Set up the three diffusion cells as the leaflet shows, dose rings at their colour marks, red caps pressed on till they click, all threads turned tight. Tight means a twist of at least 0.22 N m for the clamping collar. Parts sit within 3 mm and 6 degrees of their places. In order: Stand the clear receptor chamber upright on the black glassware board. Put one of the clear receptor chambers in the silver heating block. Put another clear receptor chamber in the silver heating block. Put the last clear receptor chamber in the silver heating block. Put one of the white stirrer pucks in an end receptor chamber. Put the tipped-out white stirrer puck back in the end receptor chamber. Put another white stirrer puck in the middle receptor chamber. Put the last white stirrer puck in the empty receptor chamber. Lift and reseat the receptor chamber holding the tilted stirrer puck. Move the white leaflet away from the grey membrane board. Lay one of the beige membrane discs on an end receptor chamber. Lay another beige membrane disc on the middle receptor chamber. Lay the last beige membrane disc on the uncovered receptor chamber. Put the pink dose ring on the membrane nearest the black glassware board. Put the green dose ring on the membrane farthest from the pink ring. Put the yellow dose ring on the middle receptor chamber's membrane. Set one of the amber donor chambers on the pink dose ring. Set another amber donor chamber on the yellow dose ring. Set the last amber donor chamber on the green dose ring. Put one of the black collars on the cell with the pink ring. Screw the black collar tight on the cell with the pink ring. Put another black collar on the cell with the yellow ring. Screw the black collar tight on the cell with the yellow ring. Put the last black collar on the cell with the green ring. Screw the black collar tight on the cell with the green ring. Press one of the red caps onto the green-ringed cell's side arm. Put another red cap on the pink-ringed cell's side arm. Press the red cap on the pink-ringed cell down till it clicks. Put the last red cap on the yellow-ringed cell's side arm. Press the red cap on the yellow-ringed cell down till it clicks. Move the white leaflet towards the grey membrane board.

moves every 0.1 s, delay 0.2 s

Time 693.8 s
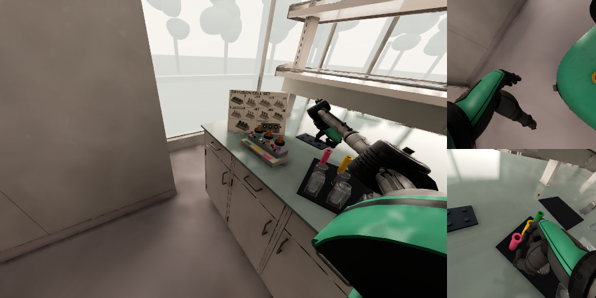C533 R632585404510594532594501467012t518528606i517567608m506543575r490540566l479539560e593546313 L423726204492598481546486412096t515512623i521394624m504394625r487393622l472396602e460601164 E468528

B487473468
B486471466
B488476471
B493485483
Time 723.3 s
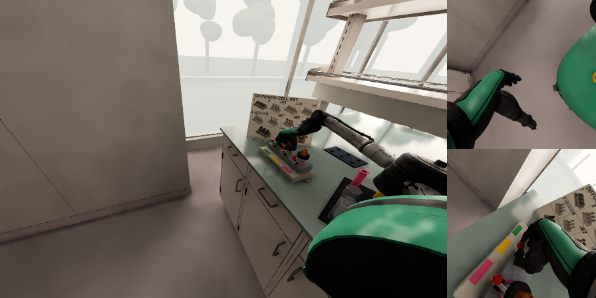C533 R584594405500600500442500581005t517531606i518559608m507544573r490540565l479539559e604547304 L424727204493598481546486412096t515512623i521394624m504394625r487393622l472396602e462601164 E468528

Rt500503499m500500497r500500497l501500497
Rm500500497r500500497
R500499501m500500497r500500497l500500498
hold
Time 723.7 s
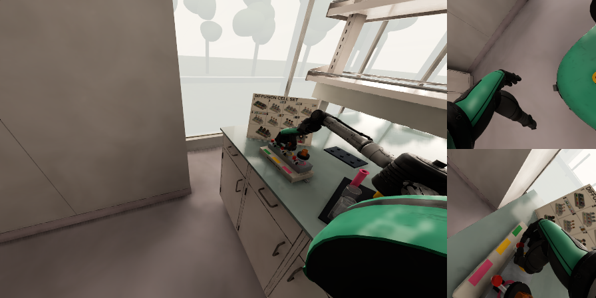C533 R584594405500600500442500581004t518533606i518559608m507544569r490540561l479539555e603548304 L424727204493598481546486412096t515512623i521394624m504394625r487393622l472396602e462601164 E468528

Rm500500497r499501498l500501499
hold
hold
Rm500501499r500502499l500501499
hold
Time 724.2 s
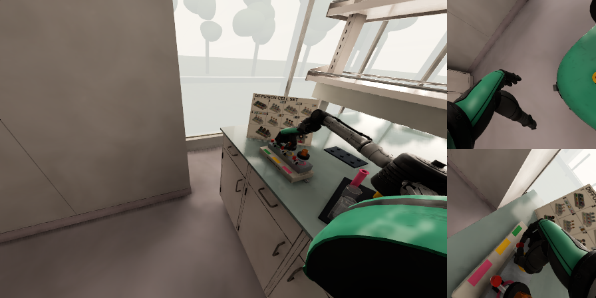C533 R584594405500600500442500581003t518533606i518559609m507544565r490541558l479540553e603548304 L424727204493598481546486412096t515512623i521394624m504394625r487393622l472396602e462601164 E468528

hold
R500501500
R499502500
R499503500
R499504500
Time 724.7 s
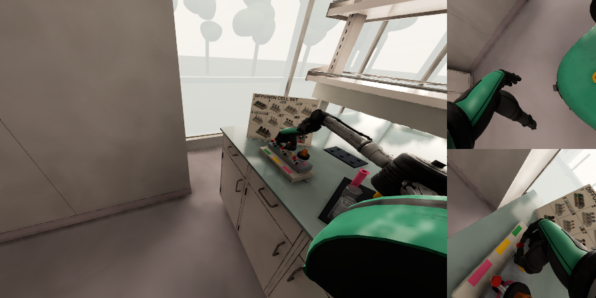C533 R584594405500600500442500581004t518533606i518559609m507545564r490542557l478541552e603548304 L424727204493598481546486412096t515512623i521394624m504394625r487393622l472396602e462601164 E468528

R499504500
R499504500
R499504500
R500505501
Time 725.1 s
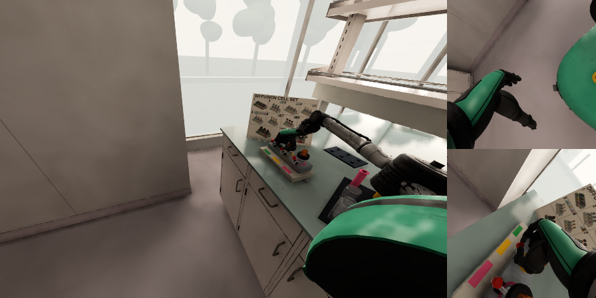C533 R583595406500600500442500581003t518533606i518559608m507545564r490542557l478541552e603549304 L424727204493598481546486412096t515512623i521394624m504394625r487393622l472396602e462601164 E468528

hold
R500504500
hold
hold
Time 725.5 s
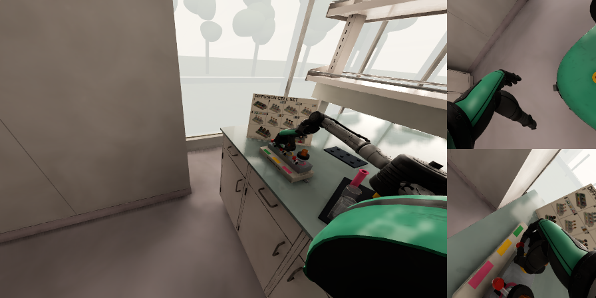C533 R583595406500600500442500581003t518534605i518559608m507545564r490542557l478541552e603549305 L424727204493598481546486412096t515512623i521394624m504394625r487393622l472396602e462601164 E468528

hold
R500504501499499500500
R500505501
R500506500
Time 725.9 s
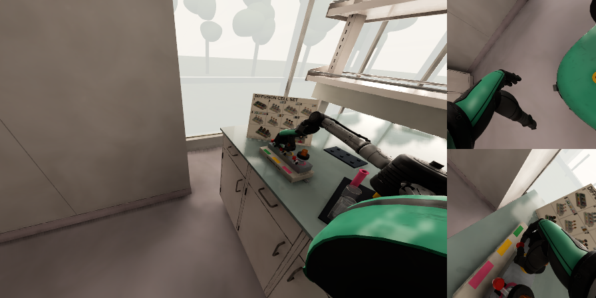C533 R583595406500600500442500581003t518534605i518559608m507545564r490542557l478541552e602549305 L424727204493598481546486412096t515512623i521394624m504394625r487393622l472396602e462601164 E468528

R501507500
R501507500
R501507501t499500500i501494497
R501507501
